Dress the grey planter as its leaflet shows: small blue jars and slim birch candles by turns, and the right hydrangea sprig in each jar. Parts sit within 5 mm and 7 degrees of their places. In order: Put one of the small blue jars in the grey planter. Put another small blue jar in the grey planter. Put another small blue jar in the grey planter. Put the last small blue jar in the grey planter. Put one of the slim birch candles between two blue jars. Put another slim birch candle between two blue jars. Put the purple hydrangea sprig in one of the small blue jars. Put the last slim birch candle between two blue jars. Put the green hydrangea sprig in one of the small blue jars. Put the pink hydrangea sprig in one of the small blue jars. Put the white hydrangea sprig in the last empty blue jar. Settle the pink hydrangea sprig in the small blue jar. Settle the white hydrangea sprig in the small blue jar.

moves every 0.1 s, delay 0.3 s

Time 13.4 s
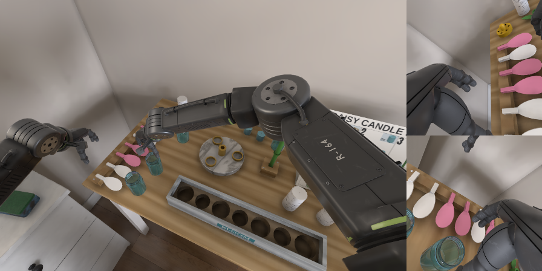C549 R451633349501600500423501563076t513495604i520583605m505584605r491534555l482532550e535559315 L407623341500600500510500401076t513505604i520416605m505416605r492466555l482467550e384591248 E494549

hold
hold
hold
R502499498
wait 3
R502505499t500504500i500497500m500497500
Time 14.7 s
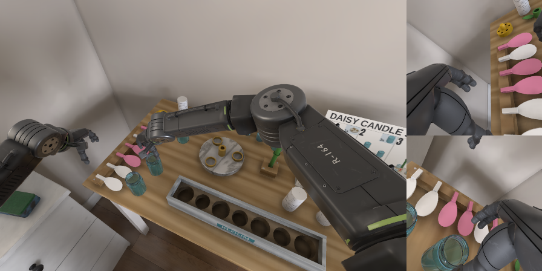C549 R451638349500600500422500563065t513501604i520579605m505578605r491534555l482532550e535563315 L407624341500600500510500401076t513505604i520416605m505416605r492466555l482467550e384591248 E494549

R501513498t500502500m500498500e498518496
R501507498m500499500e501514496
R501503499e499507498
Re499504499
hold
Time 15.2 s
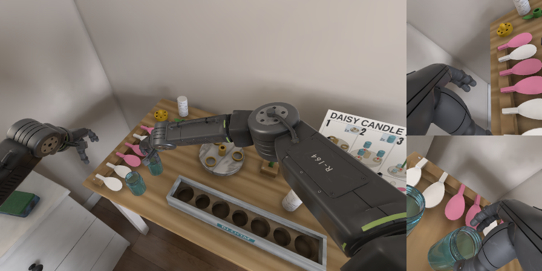C549 R451645349500600500422500563054t513507605i520574605m505574605r491534555l482532550e536571313 L407623341500600500510500401076t513505604i520416605m505416605r492466555l482467550e383591248 E494549

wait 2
Rt500503500i500497500m500497500
R501501499t500505500i500495500m500495500
Rt500505500i500495500m500495500
Rt500505500i500495500m500495500
R502500499t500505500i500495500m500495500
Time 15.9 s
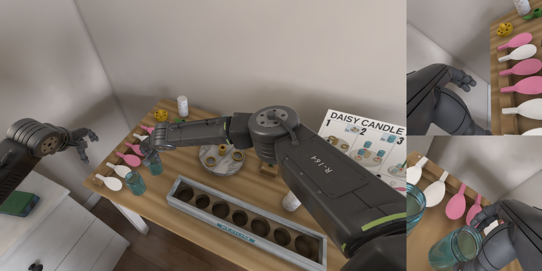C549 R451645349500600500422500563053t513507604i520572605m505572605r491534555l482532550e536572313 L407623341500600500510500401076t513505604i520416605m505416605r492466555l482467550e383591248 E494549

Rt500499500i500495500m500495500
R501500499t500503500i500499500m500498500
Rt500513499i500495500m500495499r500500499l500501499
Rt501522496i499492499m500492498r500500497l501500498
Rt501524495i499489498m500490497l501500498
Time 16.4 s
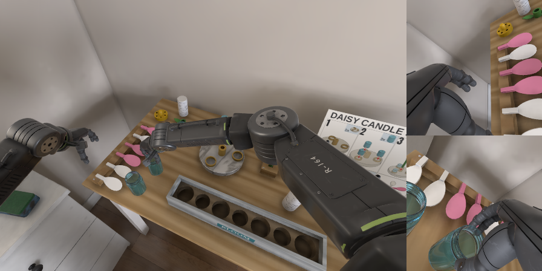C549 R451645349500600500422500563044t513509605i520566605m505566605r491534555l482532550e536572313 L407623341500600500510500401076t513505604i520416605m505416605r492466555l482467550e383591248 E494549

Rt502524495i499487498m500488497l501501498
Rr500500498l501500498
R501497499r500500498l500500498 L504500498500501500500
R502491498r500500498l500500498 L509501496500502500500
R502480498 L518505492500504500500
R502466499r500500498l500501498 L530509487500507501500
